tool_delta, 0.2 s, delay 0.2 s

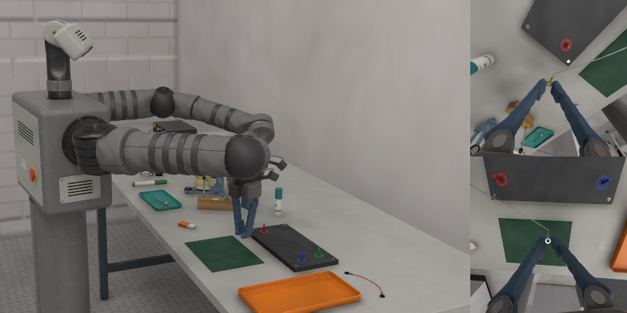R 40 657 1621, 0 100 6, 60 5 -80, 11. L 58 655 1857, -12 99 2, -59 -6 -81, 11. Camera 1585, 1 26 97, 100 -3 0

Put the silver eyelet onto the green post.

R580581501495498456489 L533513498498506453489
